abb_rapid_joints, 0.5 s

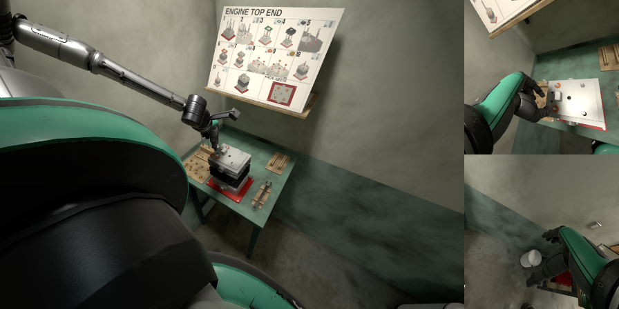R joints 18 73 28 112 78 -103 14, 377 -440 493, 0 0 -100, 100 0 0, 96, tips 15 -12 123, 21 106 124, 4 106 125, -13 107 122, -28 104 102. L joints 8 121 -34 136 50 -48 107, 348 410 244, 2 -8 -100, -75 -66 3, 13, tips 15 -25 124, 16 -63 125, 6 -43 74, -10 -41 66, -21 -39 59. Torso joints 406. Base. Head 43 45. Camera 63 56 641, 51 48 -71, 68 -73 -1
T_ROB_R: MoveAbsJ [17.6,72.9,28.3,112.4,77.7,-102.9,14.0], vmax, fine, tool0;
T_ROB_R: g_MoveTo 96.0;
T_ROB_R: Set_thumb [14.9,-12.0,123.1];
T_ROB_R: Set_index [21.1,105.6,124.2];
T_ROB_R: Set_middle [3.9,106.3,125.3];
T_ROB_R: Set_ring [-12.6,106.7,121.6];
T_ROB_R: Set_little [-28.2,104.4,102.2];
T_ROB_L: MoveAbsJ [7.9,120.6,-33.8,135.9,49.8,-47.6,106.6], vmax, fine, tool0;
T_ROB_L: g_MoveTo 12.6;
T_ROB_L: Set_thumb [15.4,-25.4,124.0];
T_ROB_L: Set_index [15.9,-62.7,124.7];
T_ROB_L: Set_middle [5.8,-43.2,73.9];
T_ROB_L: Set_ring [-9.9,-40.7,65.7];
T_ROB_L: Set_little [-21.2,-39.0,59.2];
Set_torso [405.7];
Set_base [0.0,0.0,0.0];
Set_head [43.0,44.9];

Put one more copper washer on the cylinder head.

T_ROB_R: MoveAbsJ [17.8,73.1,28.2,112.3,77.9,-102.8,14.0], vmax, fine, tool0;
T_ROB_L: MoveAbsJ [-1.0,109.8,-19.6,136.3,50.8,-76.0,119.8], vmax, fine, tool0;
T_ROB_L: g_MoveTo 4.9;
T_ROB_L: Set_thumb [15.5,-33.1,123.8];
T_ROB_L: Set_index [16.0,-58.7,124.5];
T_ROB_L: Set_middle [5.6,-43.1,73.9];
T_ROB_L: Set_ring [-9.9,-41.0,65.0];
T_ROB_L: Set_little [-21.0,-39.9,58.8];
Set_torso [404.6];
Set_base [0.1,0.0,0.0];
